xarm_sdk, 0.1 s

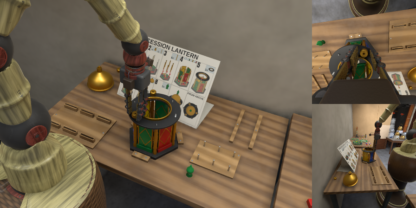R 410 -47 196, 0 0 -100, -9 100 0, 36. Base. Camera -234 -559 929, 64 42 -65, 58 -81 4
arm.set_servo_cartesian([409.7, -46.7, 196.4, 179.9, 0.2, -174.8])
arm.set_gripper_position(233)
base.move(0.0, 0.0, 0.0)

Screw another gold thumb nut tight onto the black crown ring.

arm.set_servo_cartesian([409.4, -46.5, 196.0, 179.9, 0.1, -162.3])
base.move(0.0, 0.1, 0.0)
